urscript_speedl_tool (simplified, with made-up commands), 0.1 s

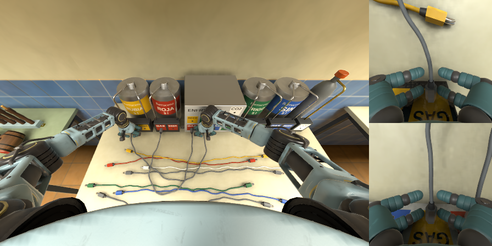R 121 687 375, 0 100 4, -100 0 -5, 20, tips 19 -19 109, 19 17 109, -19 19 108, -19 -19 109. L -325 689 372, 0 100 4, -100 0 -1, 20, tips 19 19 108, 19 -17 109, -19 -19 108, -19 19 108. Base. Head 0 56. Camera 716, 0 83 56, 100 0 0

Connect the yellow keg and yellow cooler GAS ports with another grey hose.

right: speedl(in_tool([0.012, -0.001, -0.001, 0.00, 0.00, 0.00]), a=5)
right: rq_move(191)
right: set_thumb([0.000, 0.012, 0.009])
right: set_index([0.000, -0.019, 0.011])
right: set_middle([0.000, -0.009, 0.004])
right: set_ring([0.000, 0.008, 0.010])
left: speedl(in_tool([0.010, -0.003, 0.000, 0.00, 0.00, 0.00]), a=5)
left: rq_move(192)
left: set_thumb([0.000, -0.012, 0.004])
left: set_index([0.000, 0.016, 0.004])
left: set_middle([0.000, 0.000, 0.000])
left: set_ring([0.000, -0.010, 0.003])
set_base([0.000, 0.000, 0.00])
set_head([0.00, 0.00])
